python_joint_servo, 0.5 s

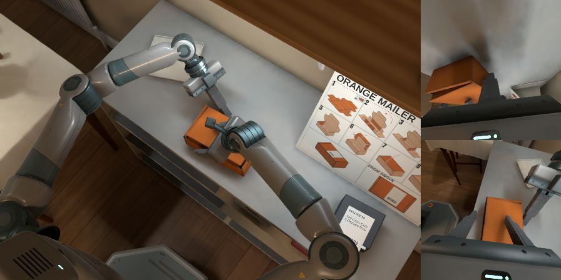R joints 98 29 -95 103 -71 54 -24, 590 38 93, -1 57 -82, 100 4 2, 84. L joints 78 27 -71 67 113 -79 -66, 716 62 41, -13 -66 -74, 98 -20 0, 0. Torso joints 555. Base. Camera 263 -349 1263, 26 30 -92, 60 -80 -9
right.servo_j([1.713, 0.515, -1.666, 1.794, -1.242, 0.940, -0.426])
right.gripper.move(0.084)
left.servo_j([1.363, 0.474, -1.240, 1.169, 1.966, -1.382, -1.143])
left.gripper.move(0.000)
torso.move(0.555)
base.move(0.000, 0.000, 0.000)

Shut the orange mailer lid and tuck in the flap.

right.servo_j([1.682, 0.509, -1.666, 1.776, -1.228, 0.946, -0.461])
right.gripper.move(0.083)
left.servo_j([1.363, 0.473, -1.240, 1.166, 1.967, -1.383, -1.145])
